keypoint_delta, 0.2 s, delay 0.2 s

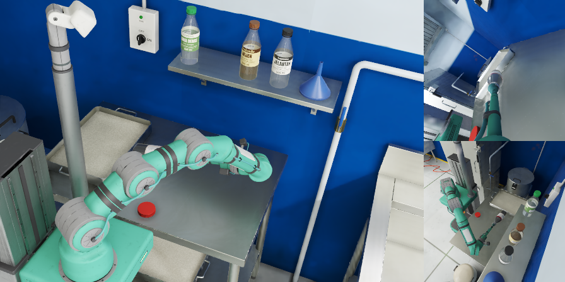R -29 1282 1443, -91 22 35, 40 69 60, 40. Camera 1365, 4 64 77, 100 -6 0

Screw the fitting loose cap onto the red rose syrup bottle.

R499501500500508500503508498
